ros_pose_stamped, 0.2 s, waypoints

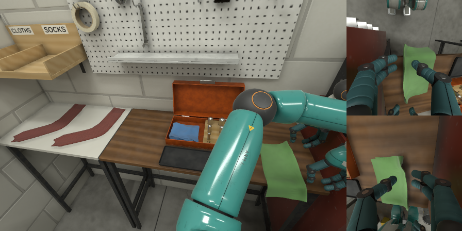R 552 -131 75, 7 21 -97, -5 -98 -22, 30, tips 0 -24 145, 12 23 146, -12 23 147. L 383 -127 71, 0 21 -98, 7 98 21, 30, tips 0 24 146, 12 -23 147, -12 -23 147. Base. Camera 8 232 596, 78 17 -61, 16 -98 -7
right_pose: {position: {x: 0.5518, y: -0.1307, z: 0.0753}, orientation: {x: -0.993, y: 0.028, z: -0.031, w: 0.108}}
right_gripper: {position: 0.0299}
right_thumb: {thumb_x: 0.0000, thumb_y: -0.0242, thumb_z: 0.1453}
right_index: {index_x: 0.0115, index_y: 0.0229, index_z: 0.1464}
right_middle: {middle_x: -0.0115, middle_y: 0.0227, middle_z: 0.1467}
left_pose: {position: {x: 0.3831, y: -0.1270, z: 0.0708}, orientation: {x: -0.034, y: -0.994, z: -0.105, w: 0.002}}
left_gripper: {position: 0.0298}
left_thumb: {thumb_x: 0.0000, thumb_y: 0.0243, thumb_z: 0.1457}
left_index: {index_x: 0.0115, index_y: -0.0225, index_z: 0.1467}
left_middle: {middle_x: -0.0115, middle_y: -0.0228, middle_z: 0.1466}
base: {forward: 0.0000, left: 0.0000, turn_left: 0.000}

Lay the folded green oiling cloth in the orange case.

right_pose: {position: {x: 0.5518, y: -0.1307, z: 0.0744}, orientation: {x: -0.993, y: 0.028, z: -0.031, w: 0.108}}
right_gripper: {position: 0.0296}
right_thumb: {thumb_x: 0.0000, thumb_y: -0.0244, thumb_z: 0.1450}
right_index: {index_x: 0.0115, index_y: 0.0230, index_z: 0.1463}
right_middle: {middle_x: -0.0115, middle_y: 0.0227, middle_z: 0.1466}
left_pose: {position: {x: 0.3830, y: -0.1270, z: 0.0706}, orientation: {x: -0.034, y: -0.994, z: -0.105, w: 0.002}}
left_gripper: {position: 0.0301}
left_thumb: {thumb_x: 0.0000, thumb_y: 0.0244, thumb_z: 0.1457}
left_index: {index_x: 0.0115, index_y: -0.0228, index_z: 0.1468}
base: {forward: 0.0000, left: 0.0002, turn_left: 0.000}
